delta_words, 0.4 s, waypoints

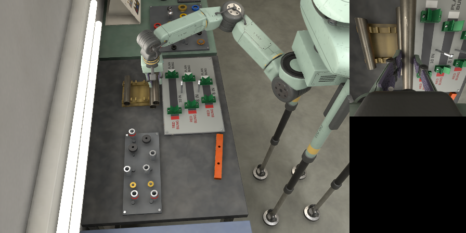R -90 1071 992, 4 99 14, 100 -5 6, 28. Base. Camera 1165, -1 80 60, 100 1 0

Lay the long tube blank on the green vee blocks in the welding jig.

R right 71 up 15 near 3 tipright 1 close 28 B500500500
